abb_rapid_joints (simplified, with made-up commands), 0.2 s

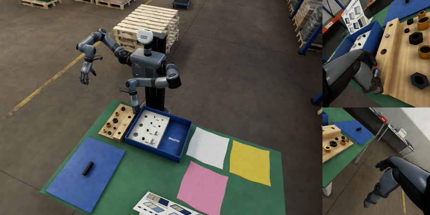R joints 80 129 -63 123 -71 63 -162, 429 -331 1060, 0 0 -100, 100 0 0, 96, tips 17 -13 122, 29 106 123, 6 107 125, -18 107 121. L joints 104 53 -98 136 74 -96 146, 455 65 886, 0 0 -100, -73 -68 0, 22, tips 18 -20 107, 26 -72 109, 6 -44 75, -13 -40 66. Torso joints 534. Base. Camera 1229 587 1985, -61 -23 -76, -38 92 3
T_ROB_R: MoveAbsJ [80.3,129.0,-63.4,122.8,-71.3,62.8,-161.7], v10, fine, tool0;
T_ROB_R: g_MoveTo 96.0;
T_ROB_R: Set_thumb [16.8,-12.7,121.9];
T_ROB_R: Set_index [29.1,106.0,123.5];
T_ROB_R: Set_middle [5.6,107.0,124.6];
T_ROB_R: Set_ring [-18.0,106.8,121.1];
T_ROB_L: MoveAbsJ [104.1,52.7,-97.6,135.9,74.1,-96.0,146.4], v10, fine, tool0;
T_ROB_L: g_MoveTo 22.1;
T_ROB_L: Set_thumb [17.6,-19.6,107.3];
T_ROB_L: Set_index [26.3,-72.5,109.3];
T_ROB_L: Set_middle [5.6,-43.8,74.7];
T_ROB_L: Set_ring [-13.1,-40.3,66.3];
Set_torso [534.4];
Set_base [0.0,0.0,0.0];

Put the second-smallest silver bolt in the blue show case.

T_ROB_R: MoveAbsJ [80.3,128.9,-63.4,122.8,-71.4,62.8,-161.7], v10, fine, tool0;
T_ROB_L: MoveAbsJ [103.9,52.8,-97.8,136.0,73.8,-95.9,146.5], v10, fine, tool0;
T_ROB_L: g_MoveTo 21.8;
T_ROB_L: Set_thumb [17.6,-19.9,107.0];
T_ROB_L: Set_index [26.4,-72.3,109.3];
T_ROB_L: Set_middle [5.6,-43.5,74.0];
T_ROB_L: Set_ring [-13.2,-40.6,66.7];
Set_base [-0.1,0.0,0.0];
